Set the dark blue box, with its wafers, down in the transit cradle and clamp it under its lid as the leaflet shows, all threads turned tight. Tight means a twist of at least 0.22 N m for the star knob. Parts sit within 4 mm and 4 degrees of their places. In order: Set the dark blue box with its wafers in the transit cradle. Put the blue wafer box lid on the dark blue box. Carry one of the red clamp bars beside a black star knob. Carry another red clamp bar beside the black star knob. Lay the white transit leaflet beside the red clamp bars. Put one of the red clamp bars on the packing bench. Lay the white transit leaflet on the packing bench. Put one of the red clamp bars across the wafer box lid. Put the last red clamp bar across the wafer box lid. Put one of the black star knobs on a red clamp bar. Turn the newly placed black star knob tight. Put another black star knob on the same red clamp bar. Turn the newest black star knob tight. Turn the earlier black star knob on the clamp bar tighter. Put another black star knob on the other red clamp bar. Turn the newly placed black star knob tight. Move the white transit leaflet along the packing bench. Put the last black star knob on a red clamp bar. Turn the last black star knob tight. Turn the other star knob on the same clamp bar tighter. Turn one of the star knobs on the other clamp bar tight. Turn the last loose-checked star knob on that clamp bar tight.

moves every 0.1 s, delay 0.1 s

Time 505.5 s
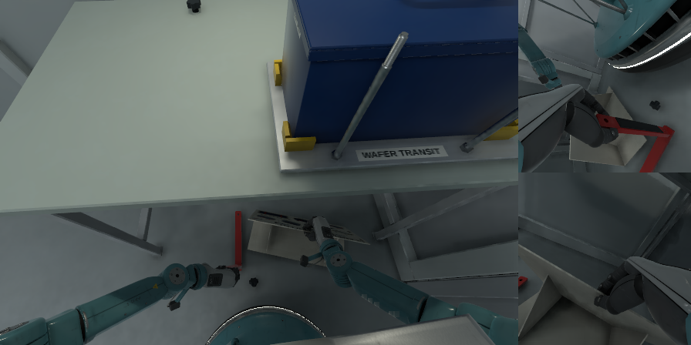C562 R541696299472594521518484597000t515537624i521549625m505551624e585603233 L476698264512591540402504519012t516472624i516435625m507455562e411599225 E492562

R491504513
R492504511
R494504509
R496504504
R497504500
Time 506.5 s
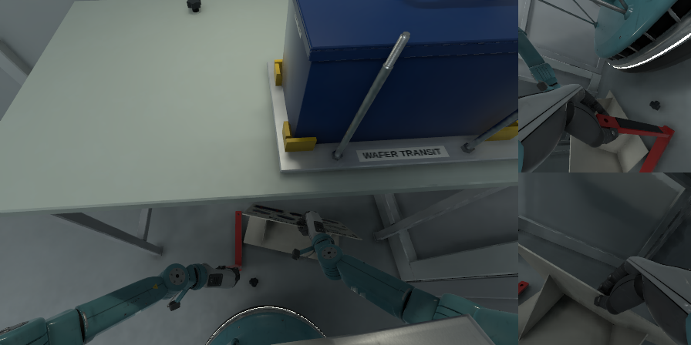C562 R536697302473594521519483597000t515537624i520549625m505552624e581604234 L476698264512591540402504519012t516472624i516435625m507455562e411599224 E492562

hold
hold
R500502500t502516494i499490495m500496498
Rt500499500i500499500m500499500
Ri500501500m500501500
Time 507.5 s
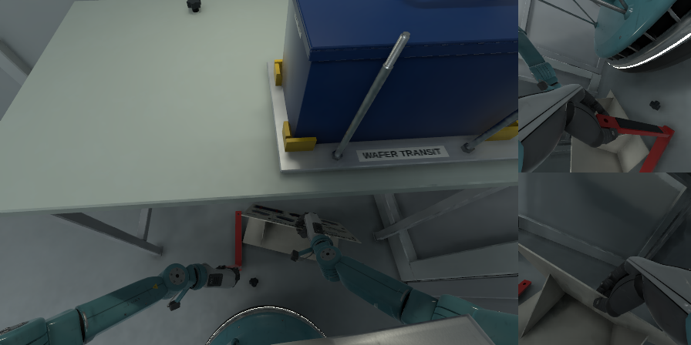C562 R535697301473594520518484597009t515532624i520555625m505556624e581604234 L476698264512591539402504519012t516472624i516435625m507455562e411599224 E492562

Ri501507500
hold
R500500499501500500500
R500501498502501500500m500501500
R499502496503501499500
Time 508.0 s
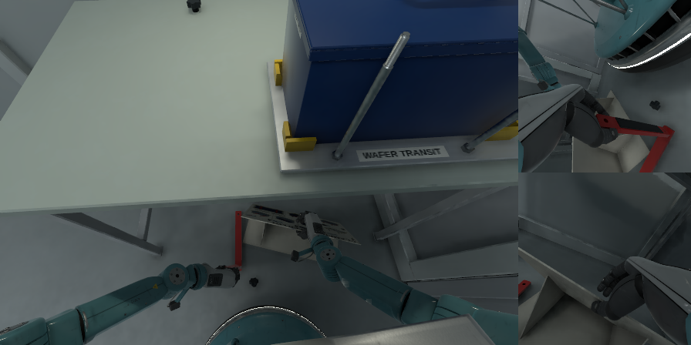C562 R535697301473594522519483597020t515527624i521562625m505562625e580604234 L476698264512591540402504519012t516472624i516435625m507455562e411599224 E492562

R499502495504501499500t500502500
R500502494504501499500
R500502495504501499500t500504500
R499501496503501499500
hold
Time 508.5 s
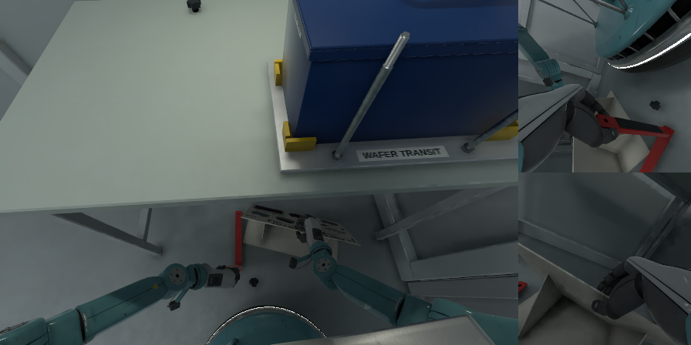C562 R535698299475593528520476595017t515530624i521562625m505562625e579605233 L476698264512591539402504519012t516472624i516435625m507455562e411599224 E492562

R500501500
hold
hold
R500500499t500503500i500496500m500496500
hold
Ri500496500
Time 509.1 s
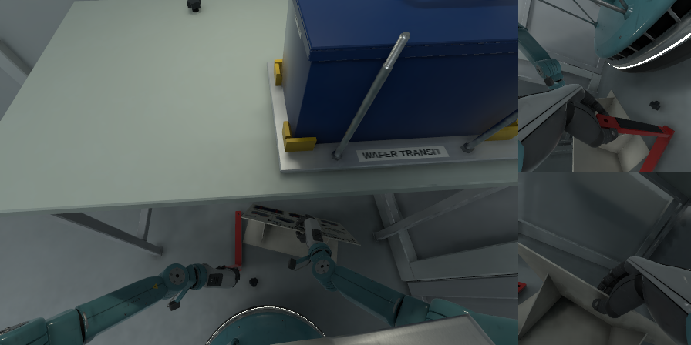C562 R535698299475592529520476595015t516532624i521561625m505562625e578605232 L476698264512591539402504519012t516472624i516435625m507455562e411599224 E492562

R500500500t499503500i500495500m500496500
hold
Rt500503500i500495500m500496500
Rt500503500i500495500m500496500
Rt500503501m500496501
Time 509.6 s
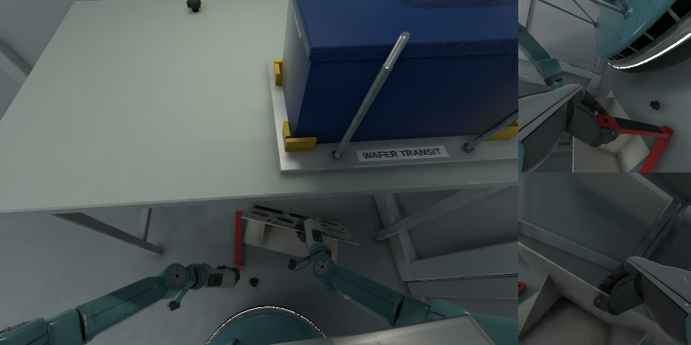C562 R535698299475592529520476595004t515536624i521554625m505556625e578605232 L476698264512591539402504519012t516472624i516435625m507455562e411599224 E492562

Rt500499500i500498499m499500500
Rt501511496i499492496m500498498
Rt503522490i498486493m500494496
Rt504529486i498481491m501491495
hold
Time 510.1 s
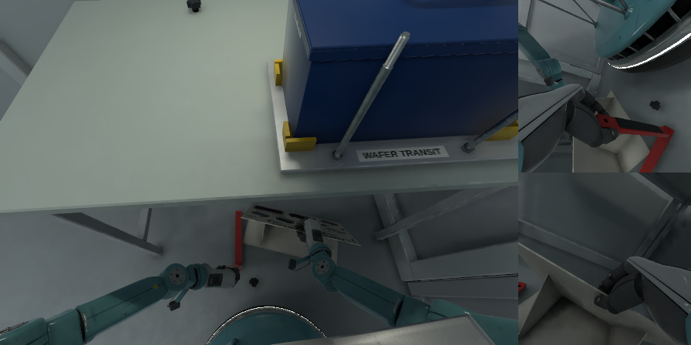C562 R535698299475592529520476595000t515539623i520551625m505553624e578605232 L476698264512591539402504519012t516472624i516435625m507455562e411599224 E492562

Ri499481491m500491495
hold
hold
R499501499
R497501499
R496501499
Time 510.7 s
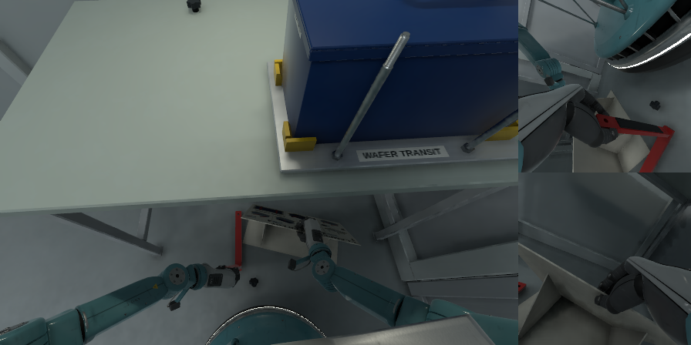C562 R535698299475592529520475595000t515539624i522551625m503553624e578605232 L476698264512591540402504519012t516472624i516435625m507455562e411599224 E492562

R494501500
R493501500
R492501501
R493501501
R494501501
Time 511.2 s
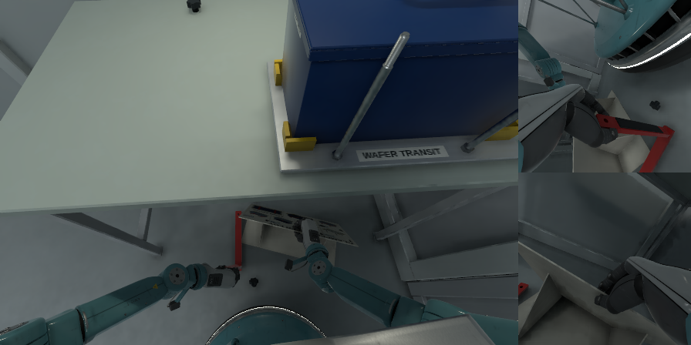C562 R532698299475592530520475595000t515539624i522551625m503553624e575605233 L476698264512591540402504519012t516472624i516435625m507455562e411599224 E492562

R495501500
hold
R498501500
hold
hold
R498501500
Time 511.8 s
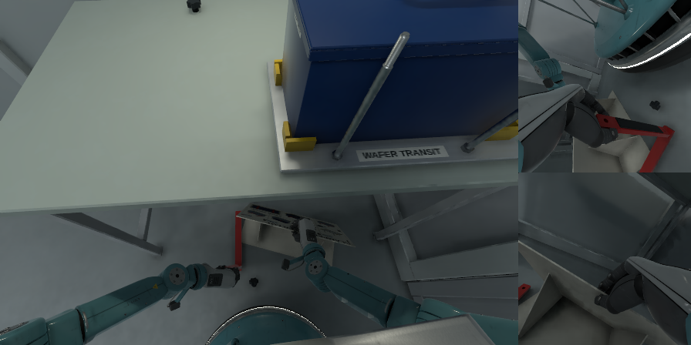C562 R531698299475592530520475595000t515539624i522551625m503553624e574606233 L476698264512591540402504519012t516472624i516435625m507455562e411599224 E492562

R496501500
R494501500499499501500
R493501500
R491501499500498500500
R490500499
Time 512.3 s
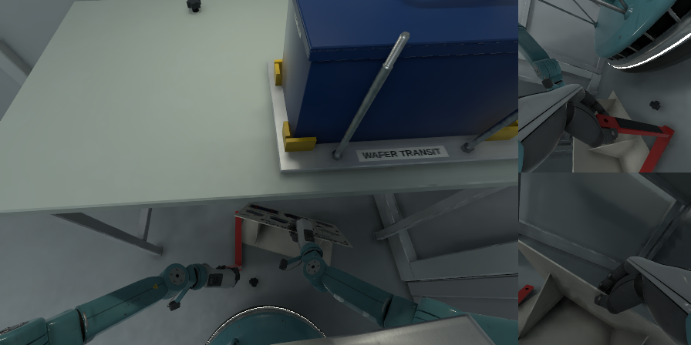C562 R528698299474592529520476595000t515539624i522551625m503553624e573606233 L476698264512591540402504519012t516472624i516435625m507455562e411599224 E492562

R489500499
R489500500499499500500
R490500500499498500500
R491501500t502528486m501492496
R490501499
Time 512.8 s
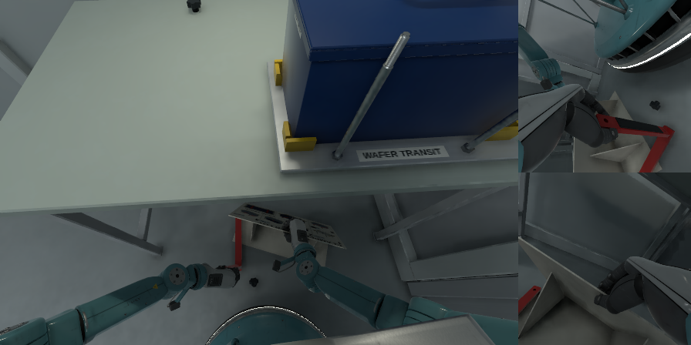C562 R523698298474592529517475595000t516539624i522551625m503552624e569606233 L476698264512591540402504519012t516472624i516435625m507455562e411599224 E492562

R490500499499498500500
R491500499
R492500500
R493501500500499500500
R495501500
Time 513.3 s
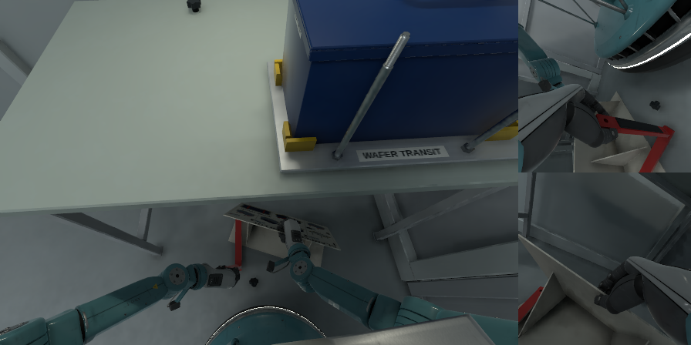C562 R519698298474592528516475596000t515539624i522551625m503552624e567606233 L476698264512591539402504519012t516472624i516435625m507455562e411599224 E492562

hold
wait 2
Ri497480490m502493497 L498502500
L498501500
L499500500
Rm500494497 L499499500
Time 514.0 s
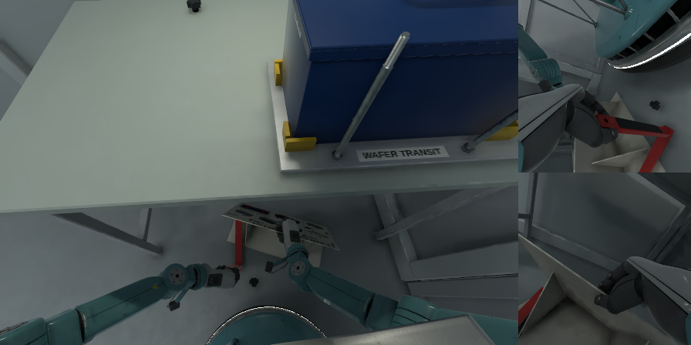C562 R518698298474592528516475596000t516539624i522551625m505552624e566607234 L476698264512591539402504519012t516472624i516435625m507455562e411599224 E492562

L499499500
Rt501522491i498485493m500496498 L500498500
R500500500499500501500t500508498i499495498m500499500 L500497500
R500500500498502501500t500499500i499501500m501500500 L500496500
R499500500498503501500i499502500m500501500 L500495500
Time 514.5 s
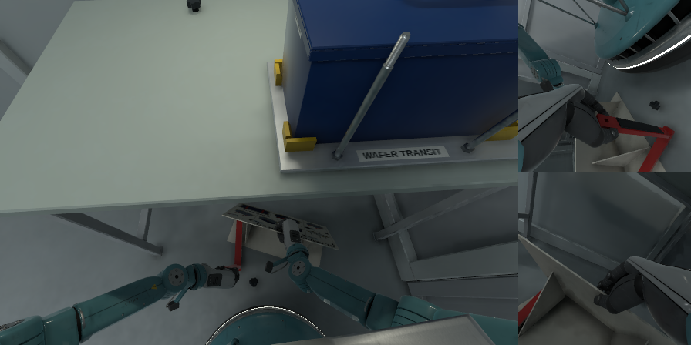C562 R518698298473592528517476596000t516537624i523552625m505552624e566606233 L475696264511591539402504519012t516473624i516435625m507455562e409598226 E492562

R500501499498504500500t500499500i500502500m500502500 L500493500
R500501499499505500500t500499500i500502500m500503500 L500490501
R500500500499505500500t500495500i500507500m500507500e497500501 L499488500
R500500500499504500500t500490500i500515500m500511500 L495491497
R500500501499503500500t500492500i499513500m499511501 L490496494500499500500
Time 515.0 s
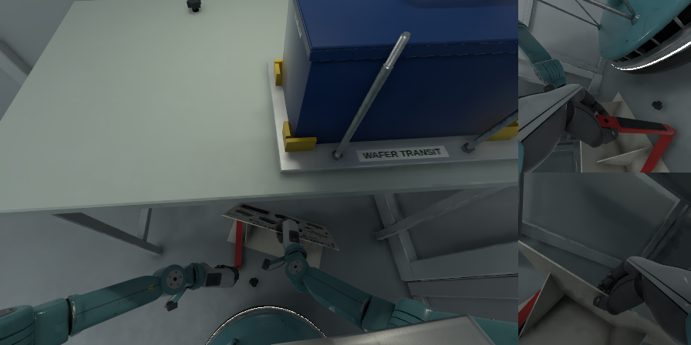C562 R518698297475593528524478595006t516535624i522555625m505556624e564607233 L475693264511591539402504519012t516472624i516435625m507455562e405595230 E492562

R500500500499502500500i499507500m499507501 L486498491500498500500
R500500500i499501500m499502501 L483498490500498500500
R497500501 L480498489500498501500
R493500502t499500500 L479497488500498501500
R489500504499500501500 L477497487500498501500
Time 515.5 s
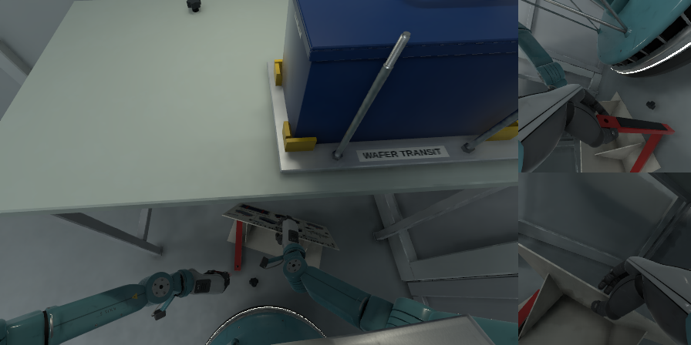C562 R517698298476593527527479594024t516527624i521567625m504566626e562607233 L466691259509591540401503516012t516472624i516435625m507455562e398592222 E492562

R485500505 L477497487500497501500
R483500506498500500500 L477498487501497501500
R481499506498500500500 L477497487501497500500
R481500505 L477497487500497500500
R481500505498500501500e484498513 L477497488500497501500
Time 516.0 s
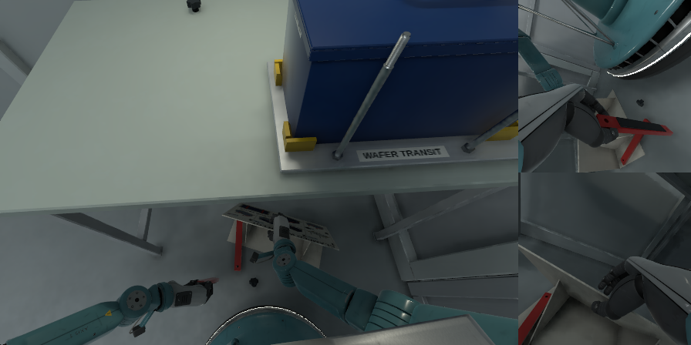C562 R508698300475594525527482595024t515527624i521567625m504566626e554606237 L454690252506591540401502511012t516472624i516435625m507455562e393588210 E492562

R483500505e487497513 L479498489
R487499505e490498511 L481498489500498501500
R491500503499500500500e493499508 L484498491
R495500502e496499506 L487498493501498501500
L490499494
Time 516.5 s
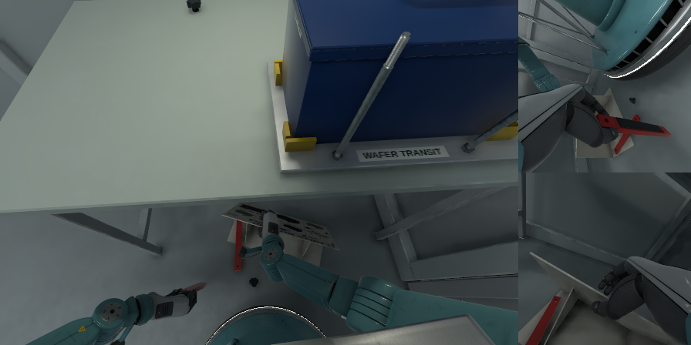C562 R502698302474594523527484595024t515527624i521567625m504566626e550605241 L445689247503591540400500508012t516472624i516435625m507455562e391585203 E492562

R499500500 L492499495500499500500
L494499497
hold
hold
hold
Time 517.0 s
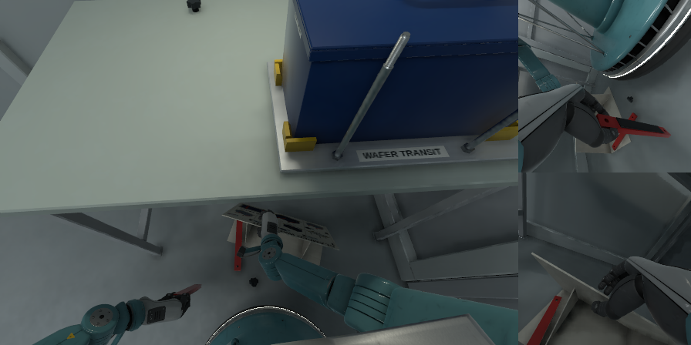C562 R501698302474594523527484595024t515527624i521567625m504566626e549605242 L441688245503591541400500506012t516472624i516435625m507455562e390584199 E492562

hold
hold
L501499500
hold
hold
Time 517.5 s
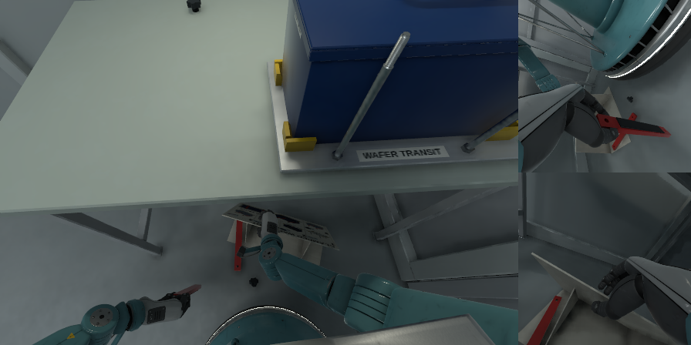C562 R501698302474594523527484595024t515527624i521567625m504566626e549605242 L441688245503591541400500506012t516472624i516435625m507455562e390584200 E492562

L500500500
hold
Rt500502500i500497500m500496500
Rt500504500i500495500m500494500
R501500500t500504500i500495500
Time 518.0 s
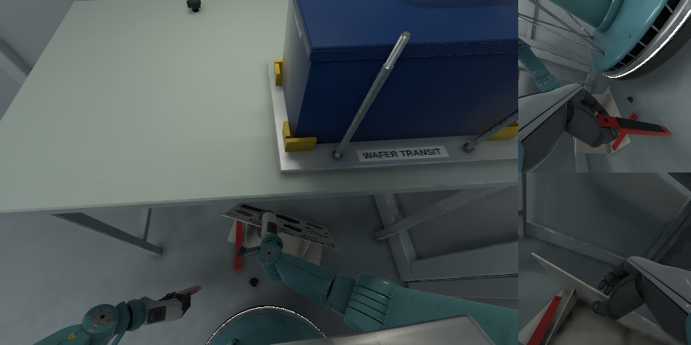C562 R501698302474594523527484595023t515528624i521566625m504565626e549605242 L441689245503591541400500506012t516472624i516435625m507455562e391584200 E492562

Rt500504500i500495500m500494500
Rt500504500i500495500m500494500
Rt500504500i500495500m500494500
Rt500504500i500494500m500494499
Rt500504500i500494500m500497499
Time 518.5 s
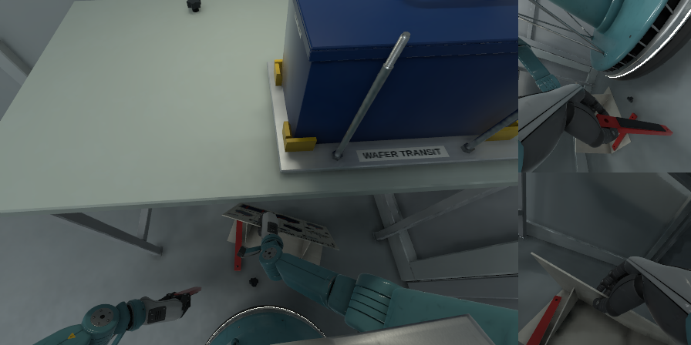C562 R501698302474594523527484595009t515534624i521558626m504556626e550605242 L441689245503591541400500506012t516472624i516435625m507455562e391584200 E492562

Rt500504500i500494500m500499499
Rt500501500i500498499m500498499 Lt500484496i502517495
Rt501511496i499493496m501494497
Rt503522491i498486493m501490496
Rt504529486i498482491m501488494
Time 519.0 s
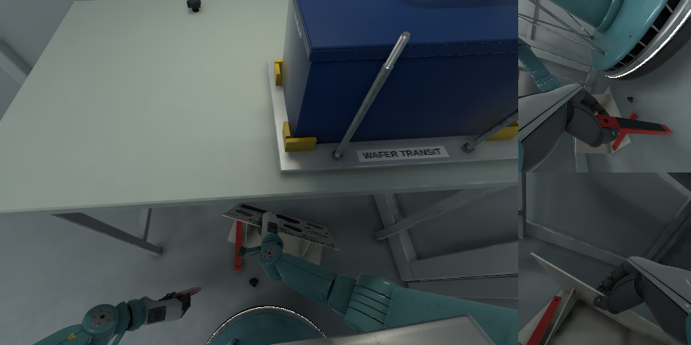C562 R501698302475594523527484595002t515537624i521552625m504555626e550605242 L441689245503591541400500506013t516473624i516436625m507455562e391584200 E492562

Rt503527487
Rm501487494
hold
Rt503527487
hold
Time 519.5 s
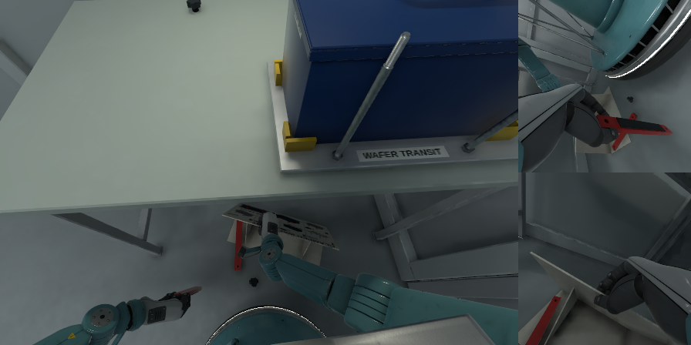C562 R501698302475594524527483595000t516538623i522551624m506554626e549605242 L441688245503591541400500506013t516473624i516436625m507455562e391584200 E492562

hold
hold
R498499499
hold
hold
